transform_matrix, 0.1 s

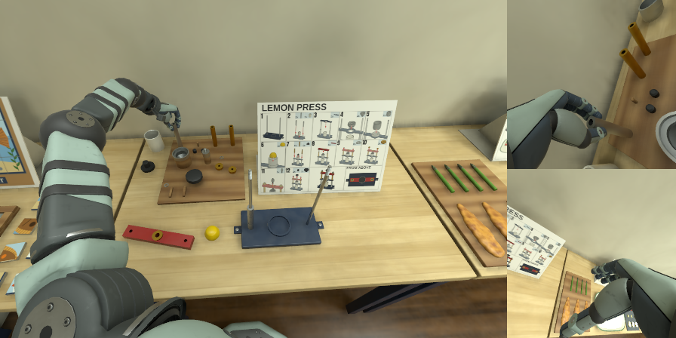R 520 -213 1375, 0 0 -100, 100 0 0, 81, tips 13 -10 103, 18 89 104, 3 90 105, -11 90 102. L 579 590 964, -1 1 -100, -100 0 1, 11, tips 12 -27 104, 20 -50 105, 5 -51 105, -8 -36 48. Base. Head 26 49. Camera 125 37 1479, 58 29 -76, 44 -90 0
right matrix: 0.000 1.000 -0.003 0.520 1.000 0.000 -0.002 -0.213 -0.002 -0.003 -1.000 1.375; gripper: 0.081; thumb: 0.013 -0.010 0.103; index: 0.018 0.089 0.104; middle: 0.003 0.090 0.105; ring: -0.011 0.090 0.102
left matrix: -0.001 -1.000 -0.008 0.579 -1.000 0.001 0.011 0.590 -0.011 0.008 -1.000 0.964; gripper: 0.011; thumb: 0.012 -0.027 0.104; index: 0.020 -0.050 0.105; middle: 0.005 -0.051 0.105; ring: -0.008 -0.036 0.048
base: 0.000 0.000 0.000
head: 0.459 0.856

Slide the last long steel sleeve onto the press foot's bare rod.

right matrix: 0.000 1.000 -0.002 0.520 1.000 0.000 -0.001 -0.213 -0.001 -0.002 -1.000 1.375
left matrix: -0.002 -1.000 -0.007 0.578 -1.000 0.002 0.011 0.589 -0.011 0.007 -1.000 0.968; gripper: 0.000; thumb: 0.013 -0.036 0.102; index: 0.019 -0.045 0.104; middle: 0.005 -0.047 0.104
head: 0.457 0.855
